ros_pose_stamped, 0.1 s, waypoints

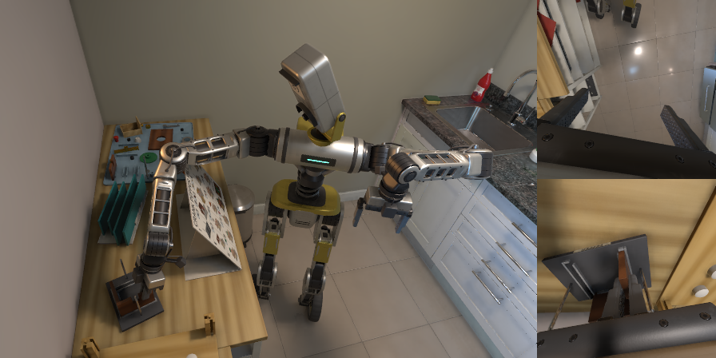R 539 -472 75, 20 -23 -95, 75 66 0, 8. L 363 174 344, 0 0 -100, 0 100 0, 110. Base. Camera 1045 -104 1047, -75 -5 -66, -13 99 8
right_pose: {position: {x: 0.5385, y: -0.4720, z: 0.0748}, orientation: {x: 0.409, y: 0.899, z: -0.064, w: 0.142}}
right_gripper: {position: 0.0083}
left_pose: {position: {x: 0.3632, y: 0.1737, z: 0.3443}, orientation: {x: 0.000, y: 1.000, z: 0.000, w: 0.001}}
left_gripper: {position: 0.1100}
base: {forward: 0.0000, left: 0.0000, turn_left: 0.000}

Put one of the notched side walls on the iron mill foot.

right_pose: {position: {x: 0.5385, y: -0.4720, z: 0.0718}, orientation: {x: 0.409, y: 0.899, z: -0.064, w: 0.142}}
right_gripper: {position: 0.0003}
left_pose: {position: {x: 0.3633, y: 0.1746, z: 0.3446}, orientation: {x: 0.000, y: 1.000, z: 0.000, w: 0.001}}
